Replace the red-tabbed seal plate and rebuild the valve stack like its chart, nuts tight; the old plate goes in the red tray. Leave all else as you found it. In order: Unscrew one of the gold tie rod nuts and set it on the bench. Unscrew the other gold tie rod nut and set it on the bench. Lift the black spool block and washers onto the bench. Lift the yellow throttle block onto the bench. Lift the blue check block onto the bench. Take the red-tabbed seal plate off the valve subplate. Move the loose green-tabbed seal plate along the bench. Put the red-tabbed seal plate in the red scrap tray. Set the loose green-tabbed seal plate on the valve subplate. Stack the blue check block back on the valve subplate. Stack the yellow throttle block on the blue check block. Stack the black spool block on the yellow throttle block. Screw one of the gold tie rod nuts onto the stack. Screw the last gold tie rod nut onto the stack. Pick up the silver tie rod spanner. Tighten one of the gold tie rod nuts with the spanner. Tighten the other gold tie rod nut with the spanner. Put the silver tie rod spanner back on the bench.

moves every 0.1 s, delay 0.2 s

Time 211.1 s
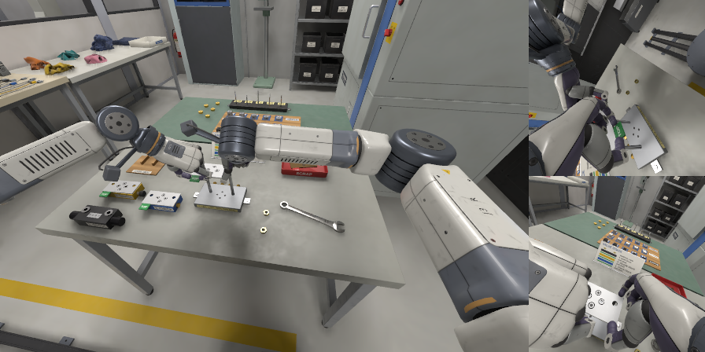C543 R477595362469595504514500599031t515515610i516578611m506545563r490543556l478541551e572557325 L457596356505594534401500514013t518473607i518435608m506455562r490457555l478458550e379559283 E498543

R501503506 L501503506
R500503504 L500502504
L500502502
R500500501
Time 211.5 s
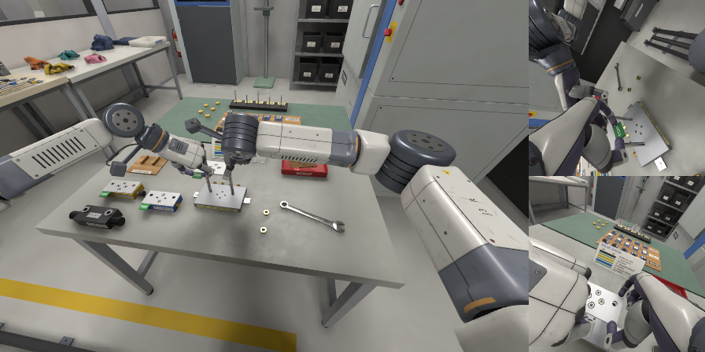C543 R478597365469595504514500599031t515515610i516578611m506545563r490543556l478541551e572558325 L457597359505594534401500514013t517473607i518435608m506455562r490457555l478458550e381560286 E498543

hold
R500500500
Lt499493497i501508496l500500501
R500501499500500499500 L500501500t499491496i501510495
R500502499 L500503499t500489495i502511494
R500503499 L500504499t500494497i501508496
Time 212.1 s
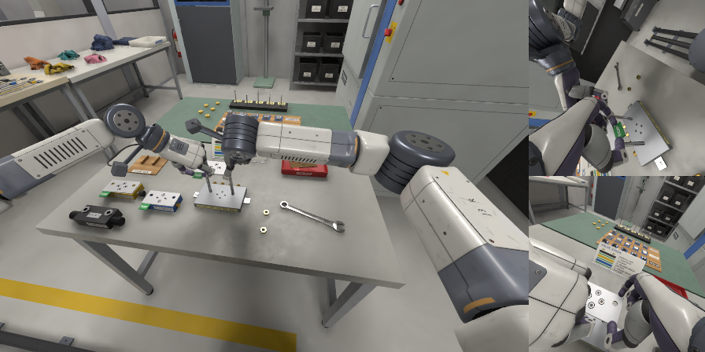C543 R478597365469595504514500599031t516515610i516578611m506545563r490543556l478541551e572558325 L457598360505594534401500514013t517473607i518435608m506455562r490457555l478458551e382560286 E498543

R501503499 L501503499t500495497i501507497
R501502500 L501502500t499493496i501508496
R500502501 L500502500t499495497i501507497
hold
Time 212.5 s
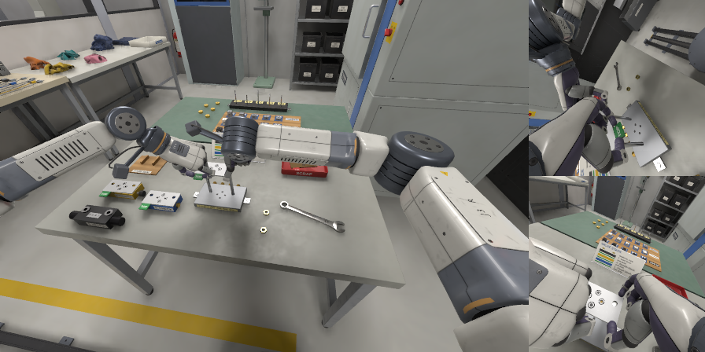C543 R478598365470595504514500599031t516515610i516578611m506545563r490543556l478541551e572558325 L457599359505594534401500514013t517473607i518435608m506455562r490457555l478458551e382561286 E498543

R499501500 L499501500
R499501499 L499501500500501499500
L499501499
R500501499 L500501499500500500500
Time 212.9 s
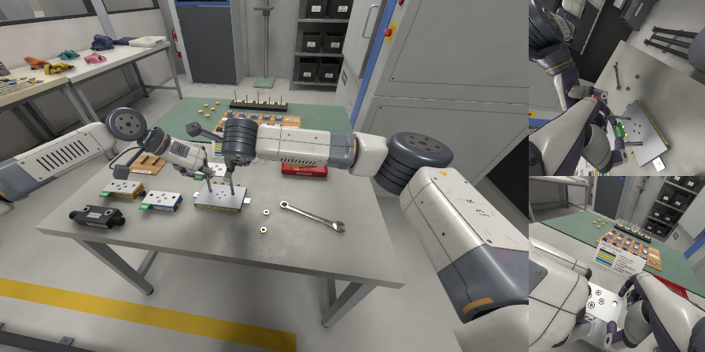C543 R478599365470595504514500599031t516515610i516578611m506545563r490543556l478541551e572558325 L457600359505594534401500514013t517473607i518435608m506455562r490457555l478458551e382561286 E498543

R501502499 L501502500t499494497i501508496
R501503500 L501502500t499495497i501507497
hold
hold
